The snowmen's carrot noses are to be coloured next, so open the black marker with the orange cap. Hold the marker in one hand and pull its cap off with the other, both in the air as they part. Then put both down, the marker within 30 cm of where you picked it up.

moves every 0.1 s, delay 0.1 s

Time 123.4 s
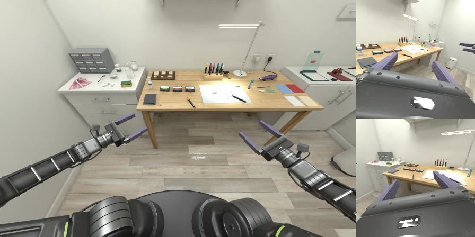C547 R589613343458507591588479542110e589554224 L452617357574507567567508426110e390569239

hold
Le504493503
Le511483509
Le516477513
Le517477515
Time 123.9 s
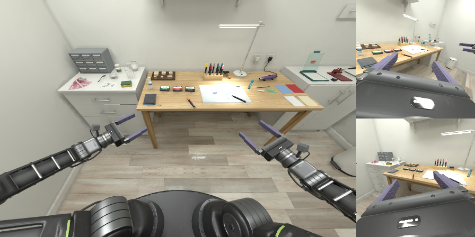C547 R589613344458507591588479542110e589554224 L452617356574507567567508426110e393566241

Le518477517
Le520478518
R498500503499500500460 L502496500501500500460e522479516
R492502514498500500460 L509487499502501502460e521483505
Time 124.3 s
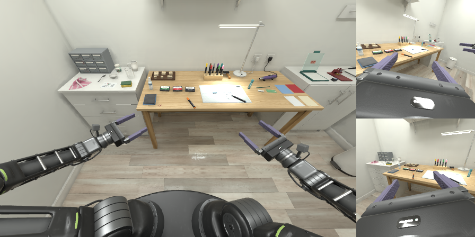C547 R589613344459507591588479542110e589554224 L452617357574507567567508426110e401556248

R486505527496501500460 L517479499503503505460e513491489
R480507537494501499460 L524471502505504507460
R476508542493501499461 L527467507507505509461
R476510545492502499500 L526471514508506511500
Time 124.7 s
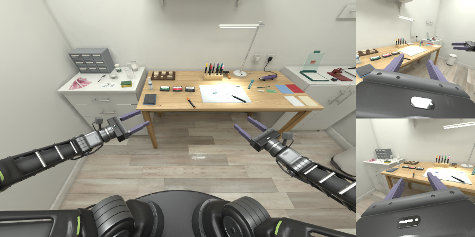C547 R582616357459514590588482543070e591552232 L460606357576510564562518424070e407551245

R476510545492502499500 L523477521509506512500
R476511544492502499500 L518486526509507512500
R475511544492502499500 L513494531509507512500
R476512544492502499500 L510500536509506512500
